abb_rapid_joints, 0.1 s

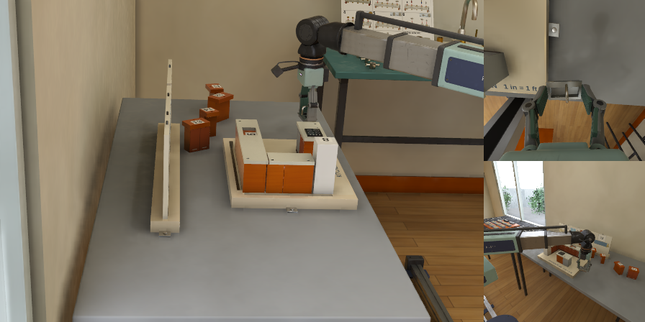R joints 42 92 114 113 -2 -92 -51, 554 -465 63, -2 -2 -100, 15 -99 2, 59. Torso joints 662. Camera 896 1551 717, -8 -93 -37, -100 6 5
MoveAbsJ [42.1,92.0,113.8,113.1,-1.6,-92.1,-51.0], vmax, fine, tool0;
g_MoveTo 59.1;
Set_torso [662.4];

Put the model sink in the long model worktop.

MoveAbsJ [36.3,94.9,116.2,115.5,-2.6,-95.6,-43.3], vmax, fine, tool0;
g_MoveTo 49.3;
